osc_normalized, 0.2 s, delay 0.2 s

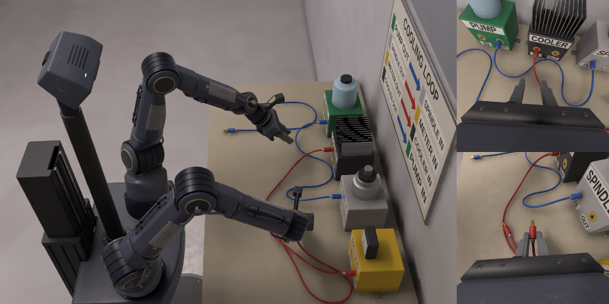R 529 2 81, 9 66 -74, 99 -13 0, 14. L 534 300 136, 64 9 -76, 13 -99 0, 32. Base. Camera 405 -969 1386, -4 69 -72, 100 -1 -6

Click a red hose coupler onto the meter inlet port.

[0.041, -0.061, 0.001, 0.000, 0.001, -0.233, 1.00, 0.000, 0.000, 0.000, 0.000, 0.000, 0.000, 0.41, 0.000, 0.000, 0.000]
